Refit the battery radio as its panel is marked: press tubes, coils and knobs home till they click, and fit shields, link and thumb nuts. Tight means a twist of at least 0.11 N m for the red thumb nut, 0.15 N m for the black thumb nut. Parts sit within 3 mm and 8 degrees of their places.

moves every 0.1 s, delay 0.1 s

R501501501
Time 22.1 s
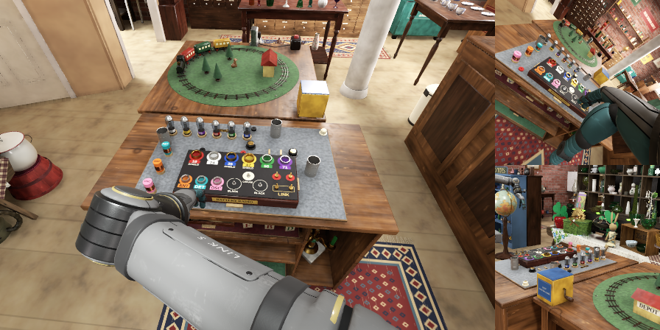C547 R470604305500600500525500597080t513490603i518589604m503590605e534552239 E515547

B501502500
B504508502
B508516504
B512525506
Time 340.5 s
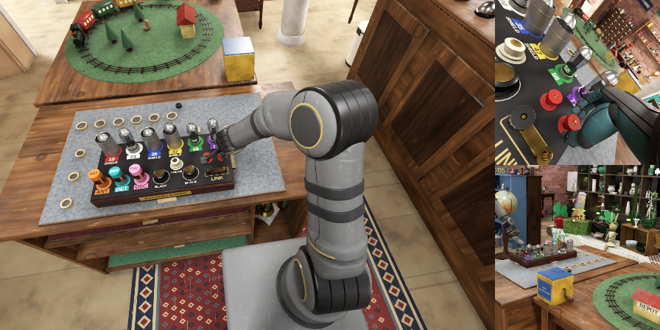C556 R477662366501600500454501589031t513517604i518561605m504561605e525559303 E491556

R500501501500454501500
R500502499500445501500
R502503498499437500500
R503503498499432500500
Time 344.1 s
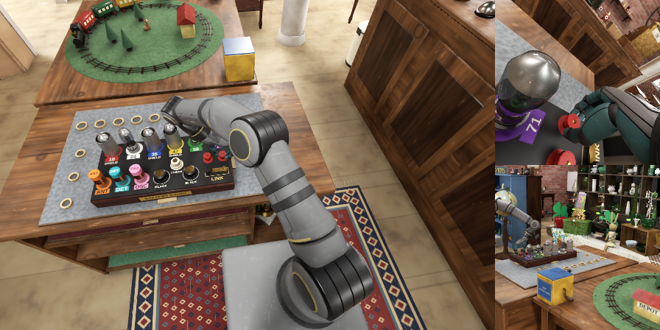C556 R477663366500600500594500466018t510523604i518555605m503554604e502590319 E491556

R502501502500536500500
R502501502500520500500
Rt508511498i500494499m500498500
Rt509511498
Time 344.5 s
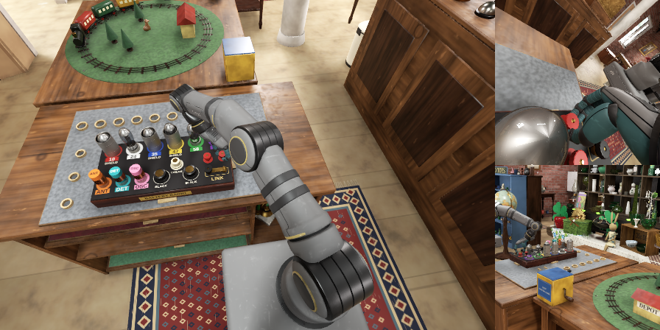C556 R477663366500600499579499439017t508523604i518555605m503552604e502597321 E491556

Rm500499500
Rt510511497
Rt507508498i499496499
Rt502502500i500499500
Rt500499500i500501500m500501500
R502502503501499501500t500499500i500502500m500502500
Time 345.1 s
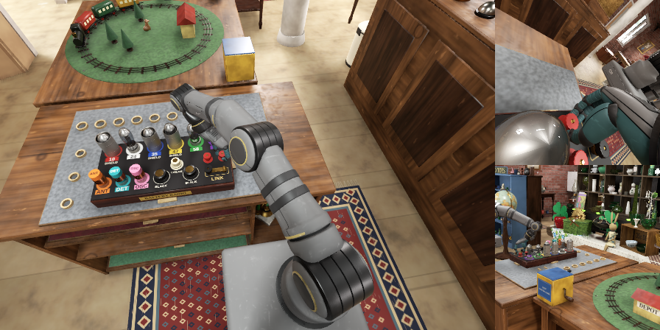C556 R477662366500600499579499438019t507522604i518555605m503552604e502597322 E491556

R501502503501496501500t501499500i500502500m500503500
R501502503501486501500t502498500i500503500m500503500
R501501502501474500500t503495500i500505500m500507500
R500501502501458500500t504495500m500506501
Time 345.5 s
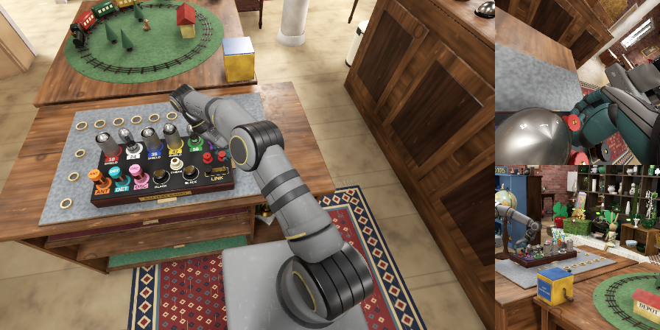C556 R478663366500600500586500449026t508519604i518558605m503556604e502594321 E491556

R500501501500445500500t504498500i500503500m500505501
R500501501500436500500
R500500500500433500500
R499500499500432500500m500501500
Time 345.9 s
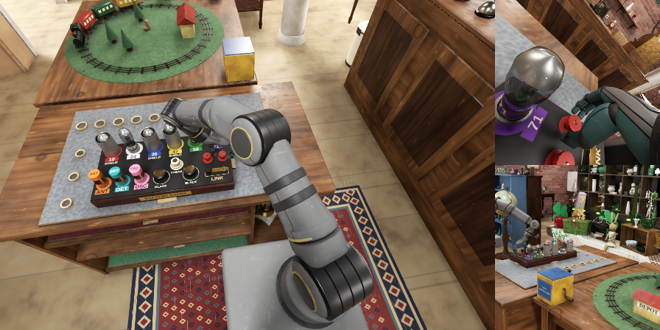C556 R477663367500600500599500512032t512517604i518561605m503561605e505581316 E491556

R500500499500432500500t501504500i500497500m500497500
R500501499500432500500t501505500i500495500m500495500
R500501499500434500500m500495500
R500502498500443500500t500504500i500495500m500495500
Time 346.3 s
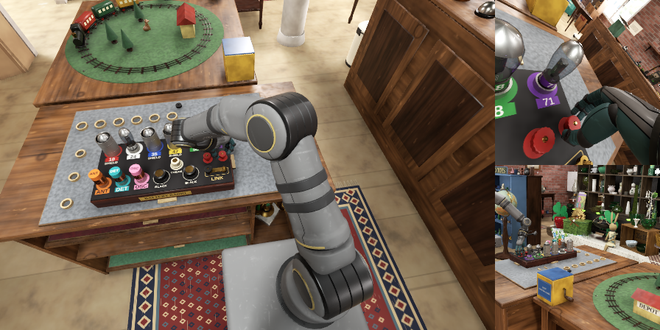C556 R477663367500600500563500578024t513520604i518557605m503557605e513568309 E491556

R501502497500457500500t499499500i500495500m500495500
R501502498500474500500i500495500m500495500
R501502499500490500500t500501500i500499500m500499500
R500502500499506500500t501512497i499493497m500497498
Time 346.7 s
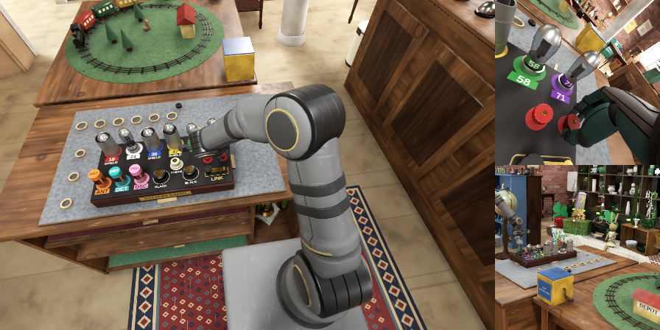C556 R477663367500600500529499596022t513520604i518555606m503554606e517563306 E491556

R500502500499518501500t502521494i499487495m500494497
R500501500500525501500t502524492i499484494m501492496
R501501500500527500500
R502501499500528500500i499484494m501492497
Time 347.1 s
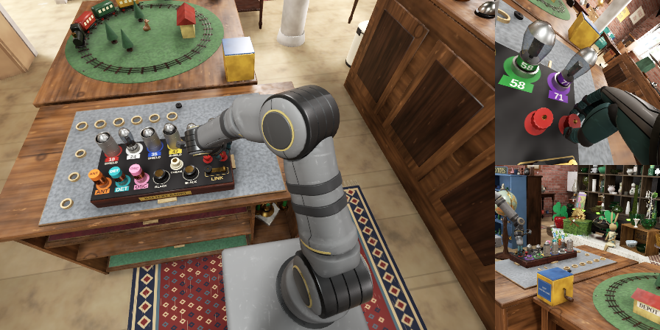C556 R477663367500600500549500587017t511523604i519553605m504554605e515565307 E491556

R502501499500528500500
R502501499500528500500t506522492i498485495m500491497
R502501499500527500500t508522492
R502501498500527500500
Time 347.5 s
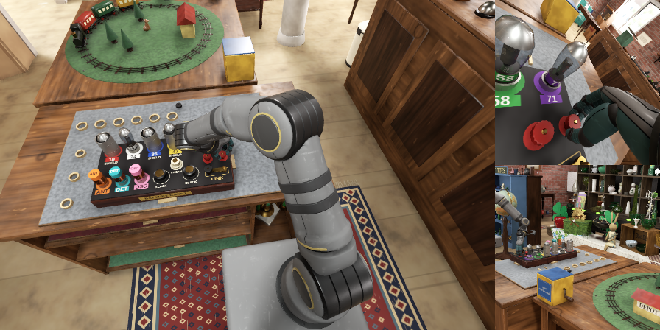C556 R477663367500600500573500568017t509524604i519553605m504554605e511570310 E491556

R502501498500525500500
R502501498499519500500
Rt510522492i498485494
hold
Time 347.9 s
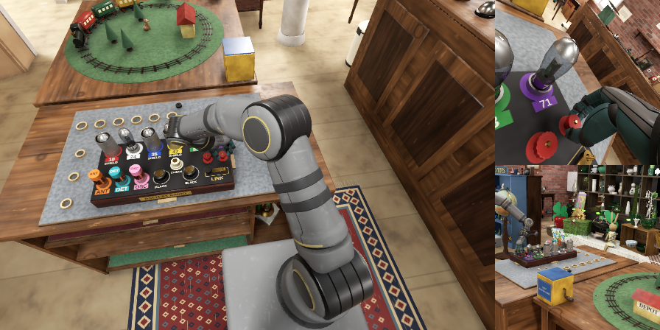C556 R477663366500600500587500550017t509524604i519553605m504554605e509573312 E491556

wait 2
R502501498500500500500t505511498i498493498m500496499
R502500499t499500500i499500500m500500501
Rt500499500i500501500m500501500
R501499499t500499500i500501500m500502500
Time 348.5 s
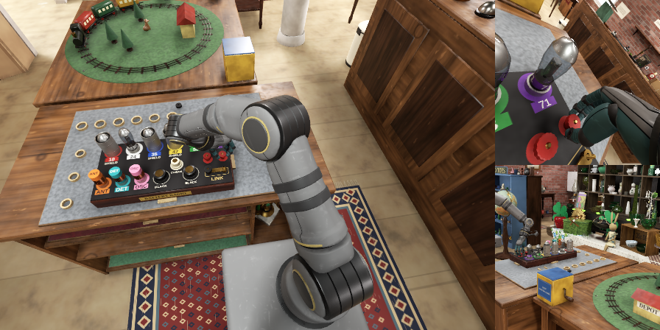C556 R477662366500600500587500550019t508522604i520554606m504555606e509573312 E491556

Rt501498499i500502499m500502499
R501496502500499500500t500501500i500499500m500500499
R501483511500494500500t501495500i500505500m500505500
R502466521500487500500t502493501i499510500m500508500
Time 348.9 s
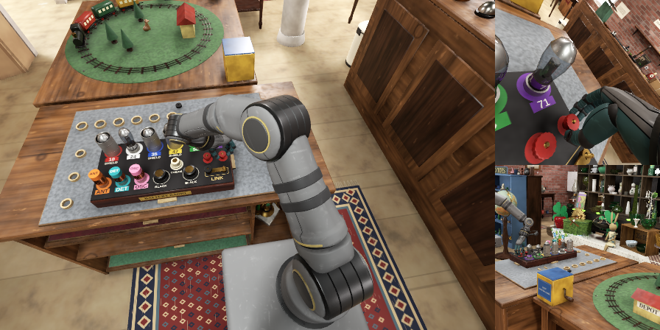C556 R477662367500600500587500550022t509521604i520556605m504556605e509573312 E491556

R502451531500482500500t504493500i498508500
R502443535500478500500t503497500
R502443536500478500500
R502448533500480500500
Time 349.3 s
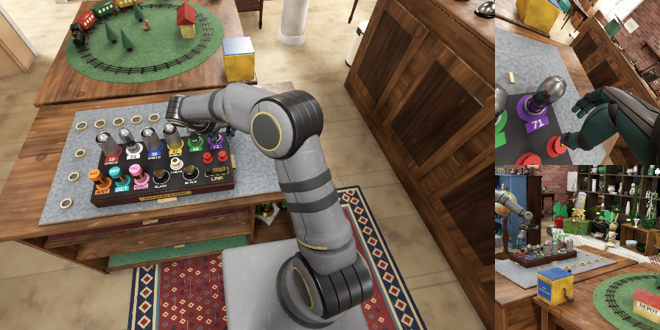C556 R477646376500600500575500566037t512514604i518564606m504564605e514567309 E491556

R502464523500486500500
hold
hold
hold
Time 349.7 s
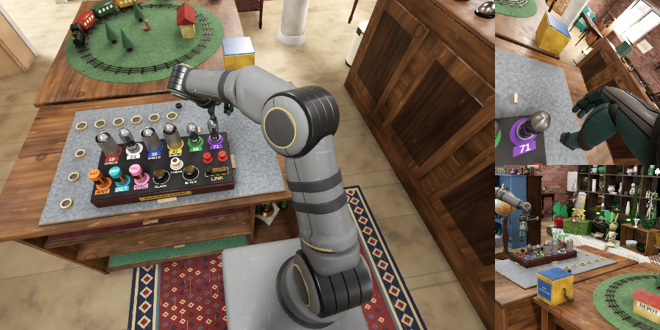C556 R478635383500600499564500577037t512514604i518564606m504564605e517566309 E491556

hold
hold
B502503500
B506511500
B512524500
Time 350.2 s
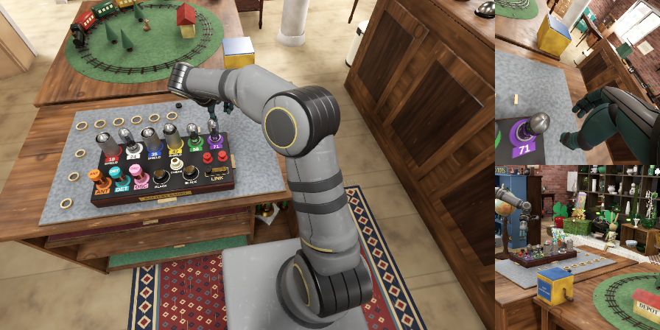C556 R477634383500600500564500577037t512514604i518564606m504564605e515566309 E491556

B518536501
B523546501
B527553501
B529557501
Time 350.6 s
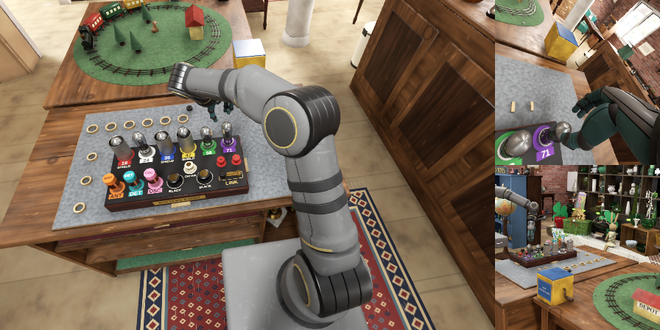C556 R477634383500600500564500577037t512514604i518564606m504564605e513566310 E491556

B529557501
B527553501
B524547500
B520538500
